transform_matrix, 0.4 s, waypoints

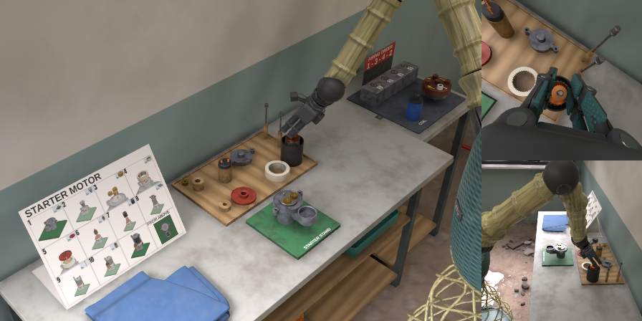R 613 -537 143, 49 -24 -84, -43 -90 0, 27. Camera 689 1177 1358, 4 -78 -62, -100 -5 0
matrix: 0.755 -0.433 0.493 0.613 -0.362 -0.902 -0.237 -0.537 0.547 0.001 -0.837 0.143; gripper: 0.027

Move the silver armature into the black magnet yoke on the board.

matrix: 0.755 -0.432 0.494 0.613 -0.361 -0.902 -0.236 -0.536 0.547 0.000 -0.837 0.136; gripper: 0.016
